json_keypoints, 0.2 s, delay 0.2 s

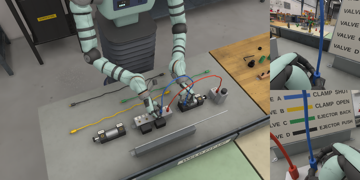R 579 -30 44, 40 66 -63, 83 -56 -6, 3, tips 17 28 90, 17 48 92, 5 38 52. L 577 101 49, 55 -55 -63, -69 -72 3, 3, tips 17 -27 90, 15 -48 92, 6 -38 53. Base. Camera 1046 -336 969, -57 20 -80, 37 93 -2
{"right": {"points": [530.3, -109.4, 119.2, 569.0, -23.2, 44.4, 588.2, -36.1, 43.0], "thumb": [16.6, 27.5, 89.7], "index": [17.0, 48.3, 92.0], "middle": [5.4, 38.4, 52.0]}, "left": {"points": [511.4, 167.3, 123.7, 569.4, 92.5, 49.0, 585.2, 109.1, 48.3], "thumb": [16.5, -27.4, 90.5], "index": [15.3, -48.3, 91.6], "middle": [5.6, -37.5, 52.8]}, "base": [0.0, 0.0, 0.000]}

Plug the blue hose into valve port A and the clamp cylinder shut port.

{"right": {"points": [530.3, -109.5, 123.0, 566.9, -21.8, 48.4, 590.4, -37.6, 46.7], "thumb": [17.0, 23.9, 89.8], "index": [14.9, 51.3, 91.6], "middle": [5.4, 38.4, 51.9]}, "left": {"points": [512.2, 167.2, 122.5, 571.2, 93.4, 47.9, 585.3, 108.1, 47.2], "thumb": [15.1, -43.4, 82.4], "index": [19.2, -32.5, 80.7], "middle": [5.6, -37.5, 52.7]}, "base": [0.1, 0.1, 0.000]}
